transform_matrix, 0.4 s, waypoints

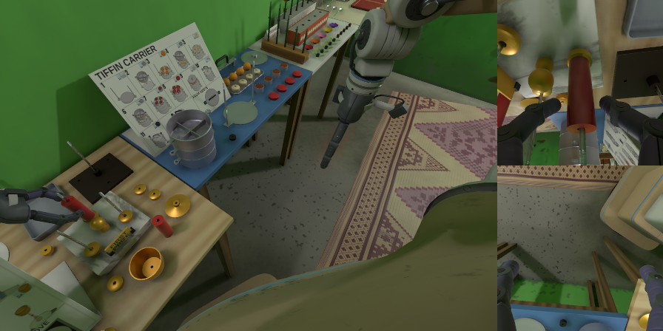R 300 -386 229, 0 1 -100, -50 87 1, 126, tips 0 -74 146, 0 74 147. L 508 230 115, 19 -50 -84, 94 34 1, 41, tips 0 29 146, 0 -28 147. Base. Camera 85 -36 622, 52 -28 -81, -48 -88 0
right matrix: -0.869 -0.495 -0.004 0.300 -0.495 0.869 0.006 -0.386 0.000 0.008 -1.000 0.229; gripper: 0.126; thumb: 0.000 -0.074 0.146; index: 0.000 0.074 0.147
left matrix: -0.285 0.940 0.187 0.508 0.795 0.341 -0.502 0.230 -0.536 0.006 -0.844 0.115; gripper: 0.041; thumb: 0.000 0.029 0.146; index: 0.000 -0.028 0.147
base: 0.000 0.000 0.000

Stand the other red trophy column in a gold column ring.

right matrix: -0.869 -0.495 -0.003 0.300 -0.495 0.869 0.006 -0.386 0.000 0.007 -1.000 0.229
left matrix: -0.314 0.932 0.181 0.502 0.808 0.363 -0.464 0.223 -0.498 0.001 -0.867 0.201; thumb: 0.000 0.029 0.147; index: 0.000 -0.029 0.147
